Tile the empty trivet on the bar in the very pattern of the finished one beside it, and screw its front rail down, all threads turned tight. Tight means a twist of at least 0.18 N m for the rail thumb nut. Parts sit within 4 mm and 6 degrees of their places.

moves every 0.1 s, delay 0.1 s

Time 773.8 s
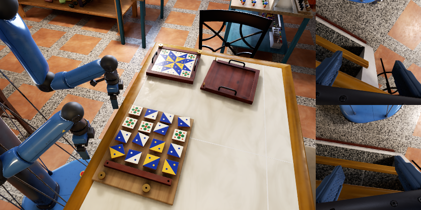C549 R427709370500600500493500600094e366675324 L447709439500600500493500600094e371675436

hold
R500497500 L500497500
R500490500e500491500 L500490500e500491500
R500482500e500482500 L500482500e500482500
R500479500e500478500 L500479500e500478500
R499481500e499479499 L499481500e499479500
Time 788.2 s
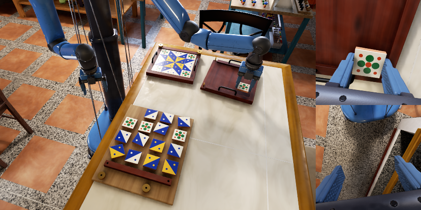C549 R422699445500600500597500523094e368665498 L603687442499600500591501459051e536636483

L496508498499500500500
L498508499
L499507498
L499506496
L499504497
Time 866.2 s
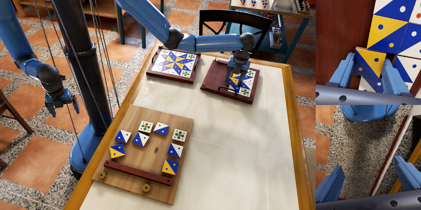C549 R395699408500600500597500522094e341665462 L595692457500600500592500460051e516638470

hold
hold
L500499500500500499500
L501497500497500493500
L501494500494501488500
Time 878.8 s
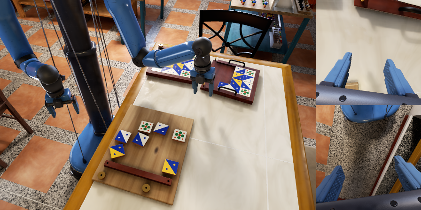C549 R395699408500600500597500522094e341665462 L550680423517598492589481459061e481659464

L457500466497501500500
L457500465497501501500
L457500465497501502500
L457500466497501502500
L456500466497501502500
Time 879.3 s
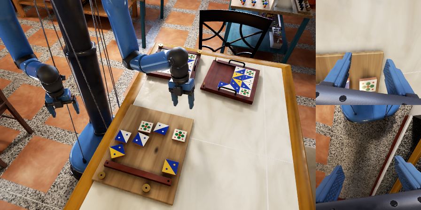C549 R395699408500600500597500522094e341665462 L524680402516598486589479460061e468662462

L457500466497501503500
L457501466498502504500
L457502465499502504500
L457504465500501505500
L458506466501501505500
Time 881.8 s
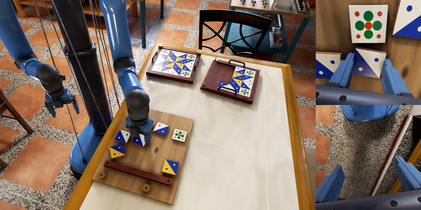C549 R395699408500600500597500522094e341665462 L484693369500600500590500457051e463657443

L500493501498500499493
L501486502495500498504
L508483509493500498500
L518483519492500497500
L527487529493500496500
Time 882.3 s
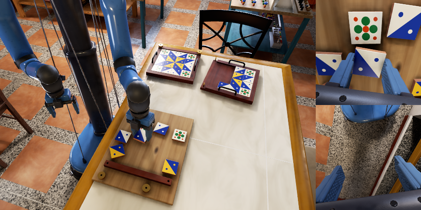C549 R395699408500600500597500522094e341665462 L488686373503599490590493457051e462659449

L534491536494500496500
L537494539496500496500
L537496538499499496500
L537497538500499496500
L537499538
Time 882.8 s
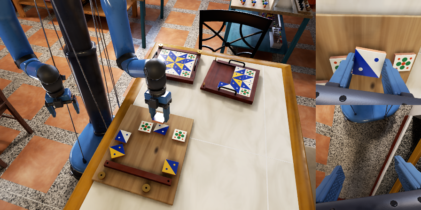C549 R395699408500600500597500522094e341665462 L507683394510598484589484458051e463663463

L537500538501500497500
L537500539502499497500
L537500539503499497500
L537500539503499497500
L537500539503499498500
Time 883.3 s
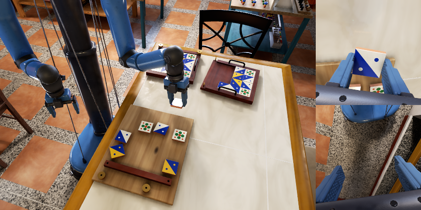C549 R395699408500600500597500522094e341665462 L525683413514598486589481459051e465664468

L537500538503499498500
L537500538504499499500
L538499538504499499500
L538499538503499499500
L537500539503499500500
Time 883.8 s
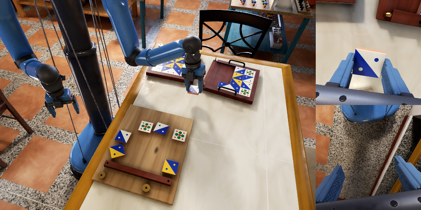C549 R395699408500600500597500522094e341665462 L545683435517598492589481459051e471663470

L537500539503500501500
L537499538503500502500
L538499538503499503500
L538500538503499504500
L537500538503500505500
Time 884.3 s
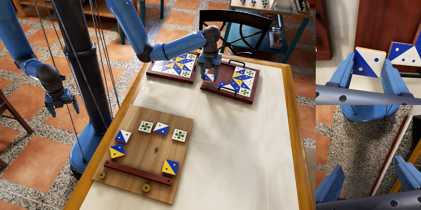C549 R395699408500600500597500522094e341665462 L568683458511599497591489459051e489657474

L537500539503500507500
L537501539502499507500
L536503537501499506500
L534505535
L530506530
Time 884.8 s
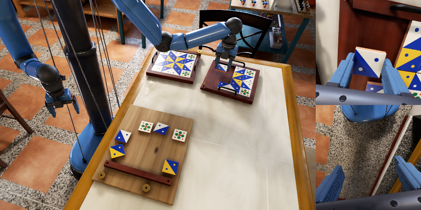C549 R395699408500600500597500522094e341665462 L587685479500600500591500460051e510645480

L521507521
L513507513
L506505506
hold
hold
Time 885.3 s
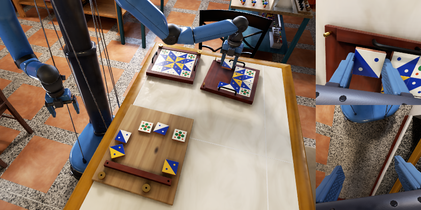C549 R395699408500600500597500522094e341665462 L594688487500600500591500460051e515640483

hold
hold
L500504499
L500507500500500501500
L500508501
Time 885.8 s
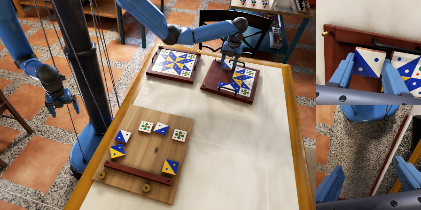C549 R395699408500600500597500522094e341665462 L594690486500600500591500460051e515640483

L501506502
L500504501
L500502501500500500510
L500501500
L500500500
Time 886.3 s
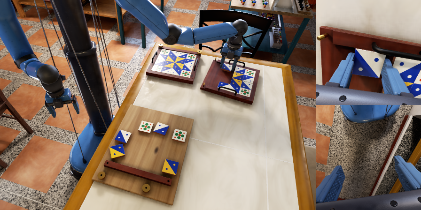C549 R395699408500600500597500522094e341665462 L594692487499600500591501460055e515640483

hold
L500499500500500498500
L500496500497500492500
L500494499494500488500
L505495497496500491500
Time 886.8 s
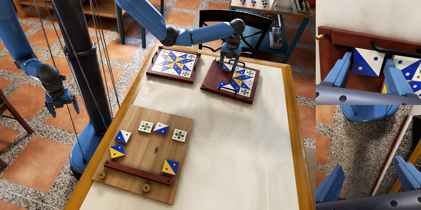C549 R395699408500600500597500522094e341665462 L594691486510599496591489460061e510645484

L510498495
L512500495
L509501496
L505500498
hold
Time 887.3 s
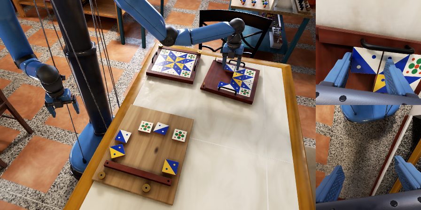C549 R395699408500600500597500522094e341665462 L599690484512599495591487460061e512642484

hold
hold
L500500500
L500500500
L499495500500500501500
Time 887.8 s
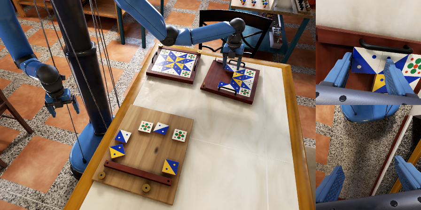C549 R395699408500600500597500522094e341665462 L599690485513599495591486460061e512642484

L496489499501500503500
L487488491
L477490481501501501500
L468494471501503500500
L462495465500505500500
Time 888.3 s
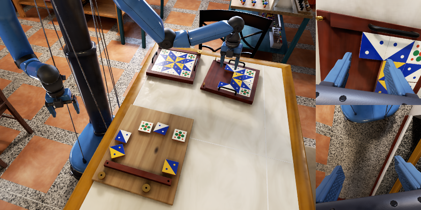C549 R395699408500600500597500522094e341665462 L590685477510599496590489458061e507647480

L460497463500506501500
L460498463501507501500
L460500463501507501500
L460501463500507500500
L460500463500508498500
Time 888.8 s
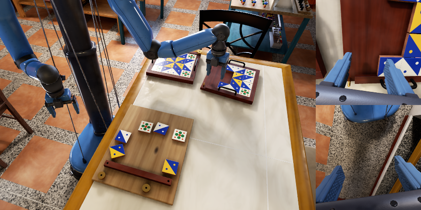C549 R395699408500600500597500522094e341665462 L568684456510599496584490447061e490657473

L460500463500508496500
L460500463499508496500
L460500463499508497500
L460500463499508499500
L461500463498508499500
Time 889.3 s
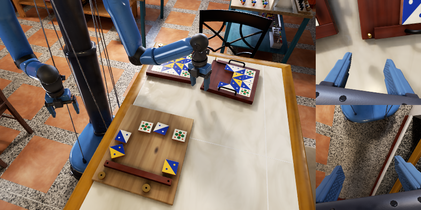C549 R395699408500600500597500522094e341665462 L546684436515599494574484435061e473662470

L461500463498508499500
L461500463498507500500
L461500463499507500500
L460500463499508501500
L460500463498508501500
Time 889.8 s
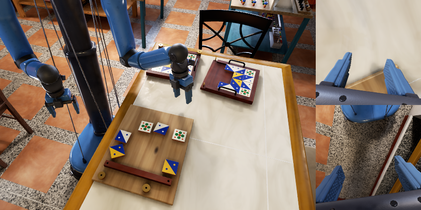C549 R395699408500600500597500522094e341665462 L525684415515598490564482425061e464664469

L461500463498508501500
L461500463499508502500
L461500463499508502500
L460500462499508502500
L460500462500508503500
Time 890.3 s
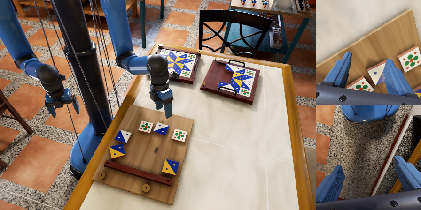C549 R395699408500600500597500522094e341665462 L503684395512598486552482417061e461664465

L461500462500508503500
L461500462500508503500
L460500463501508503500
L460500463502508503500
L461501463503507502500
